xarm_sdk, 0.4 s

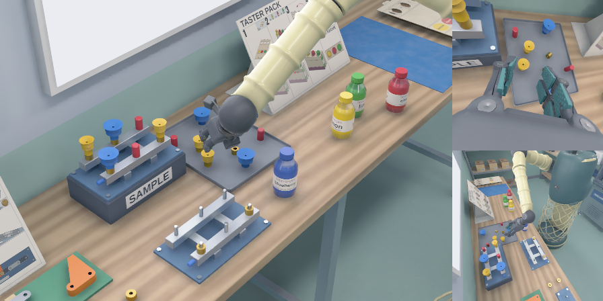R 856 83 936, 45 -48 -75, -68 -73 7, 51. Camera 267 1372 1996, 32 -72 -61, -92 -40 0
arm.set_servo_cartesian([856.4, 83.3, 935.5, 174.8, -40.9, -39.3])
arm.set_gripper_position(385)

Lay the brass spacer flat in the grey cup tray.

arm.set_servo_cartesian([874.0, 17.0, 930.4, 176.8, -43.7, -58.5])
